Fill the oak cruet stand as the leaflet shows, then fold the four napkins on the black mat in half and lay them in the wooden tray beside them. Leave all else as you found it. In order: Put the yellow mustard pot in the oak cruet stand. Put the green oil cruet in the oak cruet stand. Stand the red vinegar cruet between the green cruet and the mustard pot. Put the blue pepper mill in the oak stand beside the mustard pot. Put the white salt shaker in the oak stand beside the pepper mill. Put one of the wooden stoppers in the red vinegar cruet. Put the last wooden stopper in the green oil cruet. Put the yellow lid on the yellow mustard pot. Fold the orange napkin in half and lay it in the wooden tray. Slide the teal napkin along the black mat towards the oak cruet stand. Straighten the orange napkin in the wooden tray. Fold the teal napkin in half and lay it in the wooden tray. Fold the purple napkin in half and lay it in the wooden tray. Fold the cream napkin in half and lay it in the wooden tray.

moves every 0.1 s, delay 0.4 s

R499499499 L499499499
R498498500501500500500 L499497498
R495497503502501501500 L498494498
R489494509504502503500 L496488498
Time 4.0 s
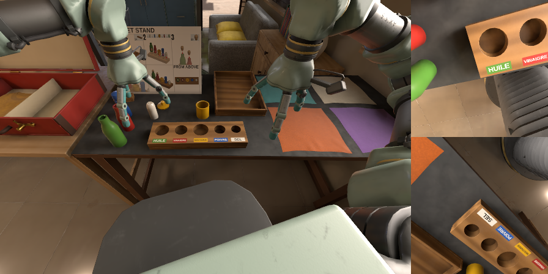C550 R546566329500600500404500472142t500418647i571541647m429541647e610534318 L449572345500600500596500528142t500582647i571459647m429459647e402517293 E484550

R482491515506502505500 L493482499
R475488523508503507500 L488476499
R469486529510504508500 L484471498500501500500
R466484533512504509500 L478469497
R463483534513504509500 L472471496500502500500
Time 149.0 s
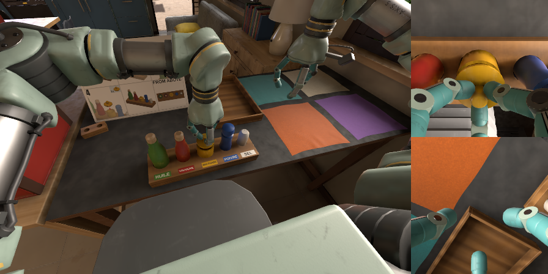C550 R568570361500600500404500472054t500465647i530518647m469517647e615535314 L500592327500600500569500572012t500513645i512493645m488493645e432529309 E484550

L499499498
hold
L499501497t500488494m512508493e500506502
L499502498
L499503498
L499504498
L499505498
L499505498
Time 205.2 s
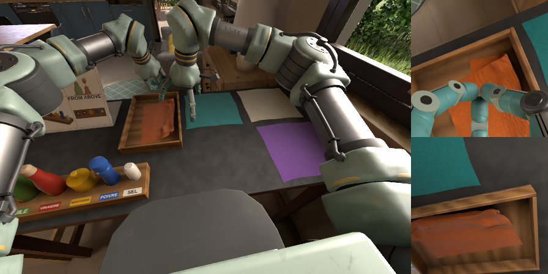C548 R483581363487599509445501416142t500418647i571541646m429541646e556536332 L446585401499588547594484531005t500510647i509495646m491495647e418536309 E490548

R518504512500488497500 L500506504503479489500
R517505511500488497500 L500507503503479489500
R516507511500489497500 L500507503503479489500
R514509510500489497500 L500506503503479489500
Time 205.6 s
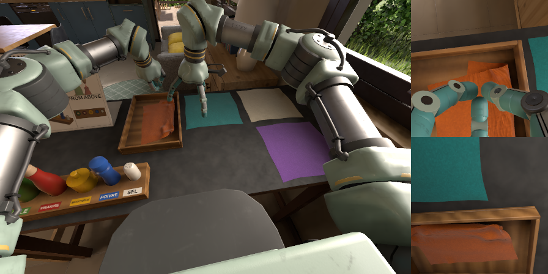C548 R490582367490599507457502410142t500418647i571541646m429541646e558534332 L446588403498587549581473552005t500511647i509495647m491495647e419539309 E490548

R513511510500490498500 L500506504502480488500
R512512510499490498500 L500506504502480488500
R512512510499490498500 L500507503502480488500
R512512509499489498500 L500506503503479488500
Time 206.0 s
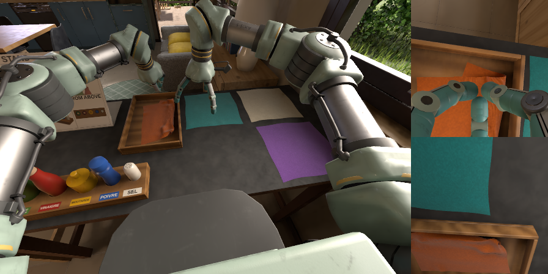C548 R495584371493600505469503405142t500418647i571541646m429541646e559534331 L446590405497586551563462568005t500511647i509495647m491495647e419541310 E490548

R511512509500489498500 L500506503503479488500
R512513509500490498500 L500506504503480488500
R511513509500490498500 L500506504503480488500
R512513509499490498500 L500506504503480488500
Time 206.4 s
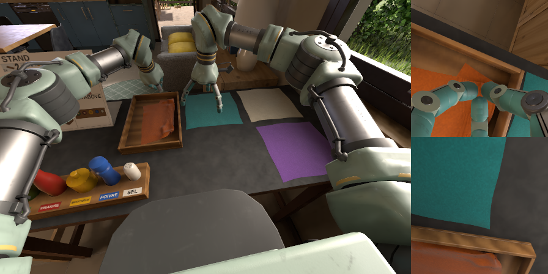C548 R499588375495600504481503402142t500418647i571541646m429541646e560536332 L446593407497585552540453579005t500511647i509495647m491495647e420544311 E490548

R512513509499489498500 L500506503503480488500
R511512509499489498500 L500507503503481489500
R511512509500490498500 L499509504503484490500
R511512508500490498500 L499511504502487492500
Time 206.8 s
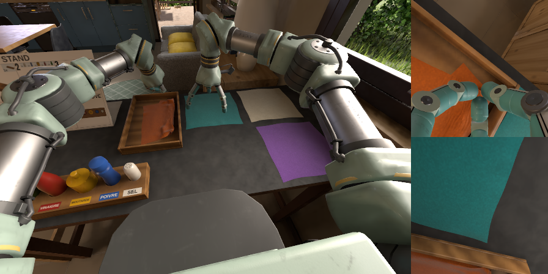C548 R503593379496600503492502400142t500418647i571541646m429541646e560538332 L446595409496584554515447584005t500511647i509495647m491495647e421547311 E490548

R510511507500491498500 L499514505502491495500
R509510507499492499500 L500517505502495497500
R507508505499493499500 L500517505
R506506504500494499500 L499515505
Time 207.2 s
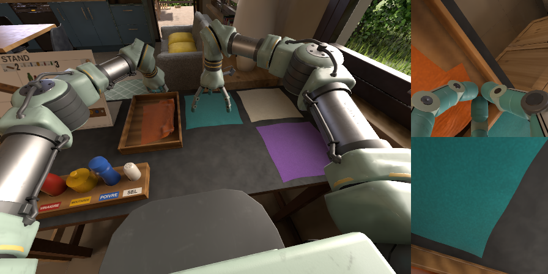C548 R506597382498600501504501400142t500418647i571541646m429541646e559540332 L446598411495583556491444582005t500511647i509495647m491495647e423550312 E490548

R504503502 L499512503
R503502501500497500500 L500508502501500500500
hold
hold
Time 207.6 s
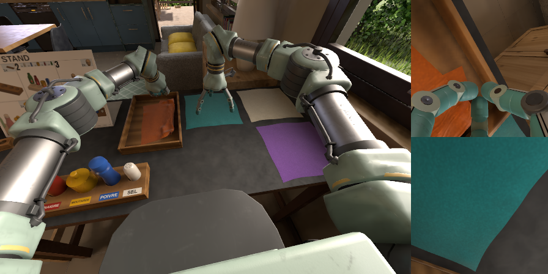C548 R509601384500600500513500401142t500418647i571541646m429541646e558541333 L446604413495582557484443581005t500511647i509495647m491495647e425554312 E490548

hold
hold
hold
hold
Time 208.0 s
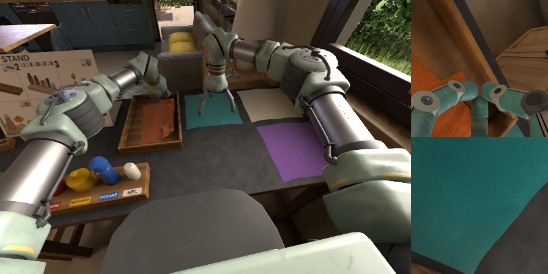C548 R510602385500600500517500401142t500418647i571541646m429541646e558542333 L446607414495582557484443580005t500511647i509495647m491495647e427556313 E490548

L499498497
L499498496
hold
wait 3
L500499498
